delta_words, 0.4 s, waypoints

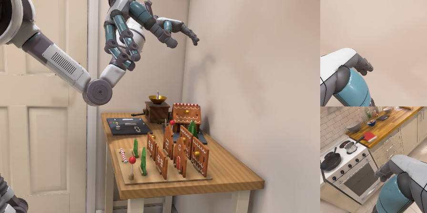R -15 26 666, 70 65 -31, -56 23 -80, 119, tips 21 -14 152, 30 130 154, 6 130 155. L 104 15 1433, 43 68 -60, -88 17 -44, 119, tips 21 13 152, 30 -130 154, 6 -130 154. Base. Camera 480, 1 22 97, 100 -6 0

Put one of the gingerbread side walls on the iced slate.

R right 0t500500500 L right 0 B482431500
